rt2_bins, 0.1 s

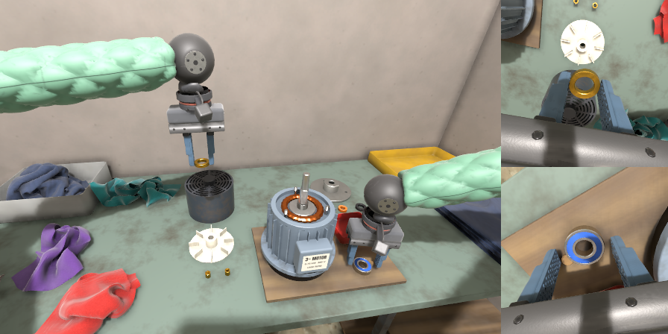R 437 -461 42, 0 0 -100, 47 88 0, 59. L 644 -107 302, 0 0 -100, 22 97 0, 33. Camera 145 -37 566, 81 -31 -50, -36 -93 0

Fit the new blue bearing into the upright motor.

0 128 128 126 128 128 128 118 128 128 128 128 128 128 255
